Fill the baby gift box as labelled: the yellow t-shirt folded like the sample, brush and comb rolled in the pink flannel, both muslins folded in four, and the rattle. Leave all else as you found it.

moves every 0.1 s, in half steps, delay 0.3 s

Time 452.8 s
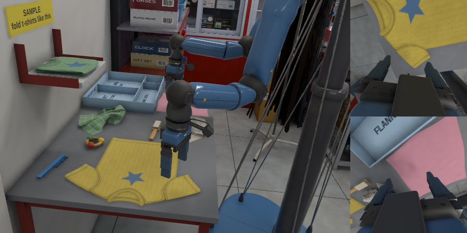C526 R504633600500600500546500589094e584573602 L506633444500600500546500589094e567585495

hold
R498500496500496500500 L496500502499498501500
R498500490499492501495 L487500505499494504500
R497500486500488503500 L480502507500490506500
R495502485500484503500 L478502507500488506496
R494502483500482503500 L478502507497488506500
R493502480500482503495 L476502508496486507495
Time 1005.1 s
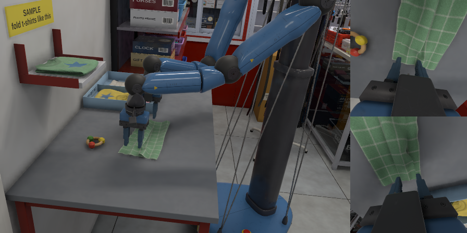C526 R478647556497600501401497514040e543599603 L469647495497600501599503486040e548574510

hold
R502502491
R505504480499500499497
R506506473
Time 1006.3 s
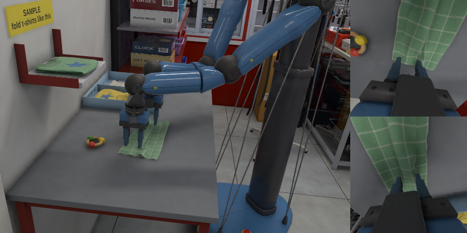C526 R481650546500600500401500514037e541597598 L469647495497600501599503486040e548574510

R503514497
R500512497
R501508499501500499503
R503504500500500500503
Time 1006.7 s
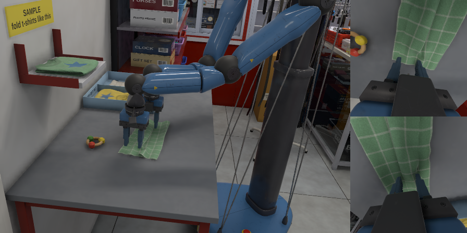C526 R481653544500600500401500514037e541597597 L469647495497600501599503486040e548574510

R503504500500500500505
hold
R503504500499500499504
hold
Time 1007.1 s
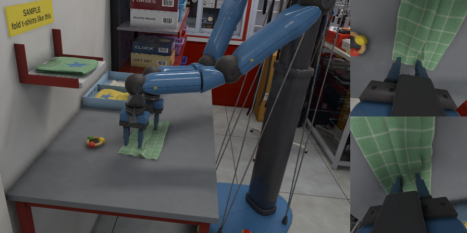C526 R481654543500600500401500514040e541597596 L469647495497600501599503486040e548574510

R501504501500500500504
R503504500
hold
hold
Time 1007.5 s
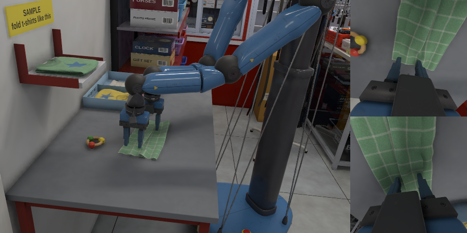C526 R482654543500600500401500514046e541597597 L470647495497600501599503486040e548574510

R504504501501500499503
R504504501501500499507
R504504501
R504504501499500499503
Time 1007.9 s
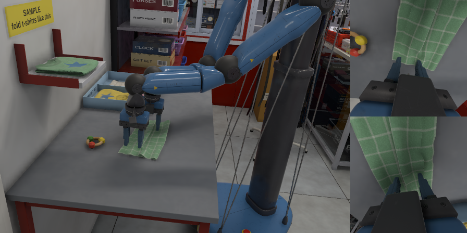C526 R482654543500600500401500514052e541597597 L469647495497600500599503486040e548574510

hold
R503504503500500500503
R504504501
R504504501501500499504
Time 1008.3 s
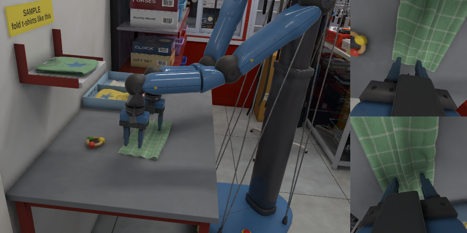C526 R483654543500600500401500514059e542597597 L469647495497600501599503486040e548574510

R504504501
R503504500500500500504
R504502501
hold
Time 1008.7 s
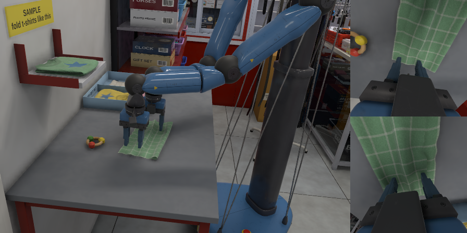C526 R483654543500600500401500514065e542598597 L469647495497600501599503486040e548574510

hold
R501494501 L500498500
R501486501 L501496501
R500480500 L503496500
R500480500500500500497 L503496500
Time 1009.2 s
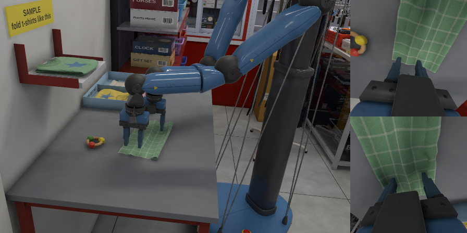C526 R484654543500600500401500514069e543598597 L469647495497600501599503486040e548574510

R497482500500498500500 L506496500500498500500
R496488499500494500496 L509496502500494500500
R490490499500490500500 L511498502501490501500
R487492499500484500500 L514498505503486500500
